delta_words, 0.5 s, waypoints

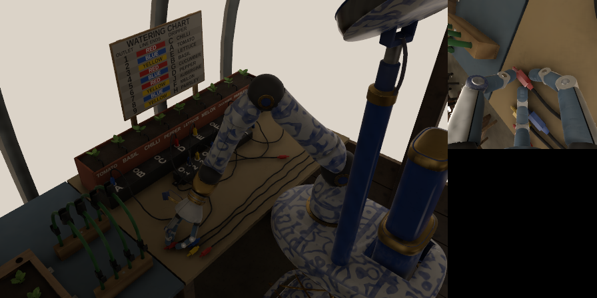R -174 1015 830, -49 76 -43, 57 65 50, 24, tips 0 -19 147, 18 10 147, -18 10 147. Base. Camera 1037, -1 62 79, 100 1 0

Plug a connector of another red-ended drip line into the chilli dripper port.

R down 2 near 2 tipaway 2 ccw 2 tipright 1 close 1t500500500i499500500m501499500 B500500500
